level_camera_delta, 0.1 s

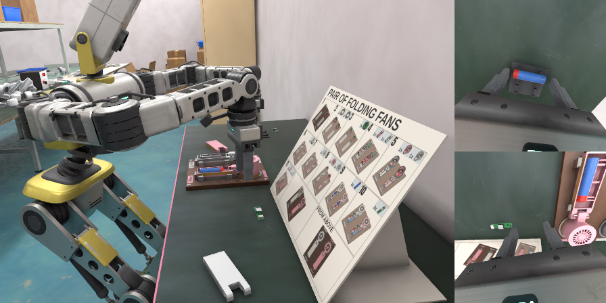R 25 329 793, 0 100 1, -27 -1 96, 52. L 81 373 1327, 0 100 0, -7 0 100, 82. Base. Camera 1155, -2 33 94, 100 5 0

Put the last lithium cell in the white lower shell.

L500500500500500500475 B500500500
